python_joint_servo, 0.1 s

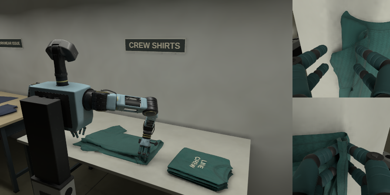R joints 75 52 -123 81 101 -66 -153, 346 -344 36, -42 0 -91, -91 4 42, 0, tips 18 -4 131, 19 9 132, -19 10 133, -19 -4 130. L joints 71 57 -106 115 -110 69 61, 353 214 105, -9 0 -100, 100 -4 -9, 45, tips 19 31 131, 19 -31 131, -19 -31 131, -19 31 131. Torso joints 832. Base. Camera -794 -880 865, 87 39 -30, 40 -92 -2
right.servo_j([1.308, 0.912, -2.150, 1.420, 1.756, -1.149, -2.666])
right.gripper.move(0.000)
right.move_thumb(0.018, -0.004, 0.131)
right.move_index(0.019, 0.009, 0.132)
right.move_middle(-0.019, 0.010, 0.133)
right.move_ring(-0.019, -0.004, 0.130)
left.servo_j([1.238, 0.995, -1.846, 2.010, -1.917, 1.207, 1.063])
left.gripper.move(0.045)
left.move_thumb(0.019, 0.031, 0.131)
left.move_index(0.019, -0.031, 0.131)
left.move_middle(-0.019, -0.031, 0.131)
left.move_ring(-0.019, 0.031, 0.131)
torso.move(0.832)
base.move(0.000, 0.000, 0.000)

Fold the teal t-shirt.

right.move_thumb(0.018, 0.024, 0.112)
right.move_index(0.019, -0.032, 0.101)
right.move_middle(-0.019, -0.032, 0.101)
right.move_ring(-0.019, 0.031, 0.103)
left.servo_j([1.216, 0.967, -1.870, 2.093, -2.024, 1.192, 1.203])
left.gripper.move(0.046)
left.move_ring(-0.019, 0.030, 0.131)
